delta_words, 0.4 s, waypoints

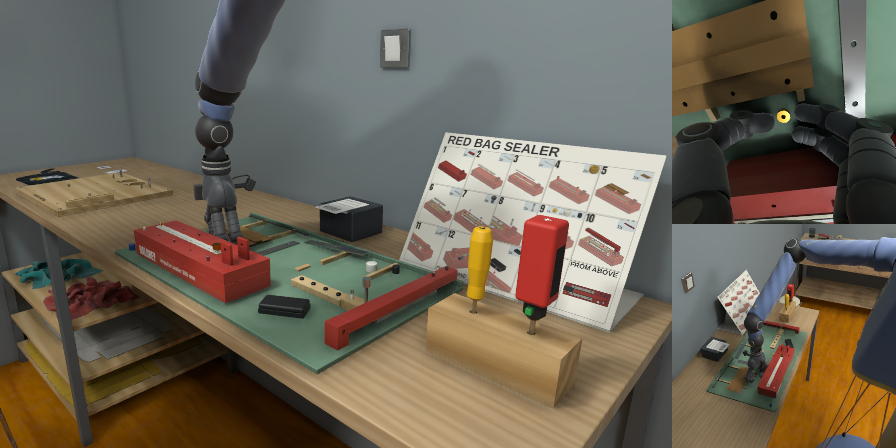R -258 394 1058, -3 100 5, 46 5 -89, 22, tips 0 -23 158, 15 21 160, -15 21 160. Camera 406, 0 30 95, 100 0 0

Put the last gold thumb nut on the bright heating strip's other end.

R up 1 close 9t500505500i500496500m500495500
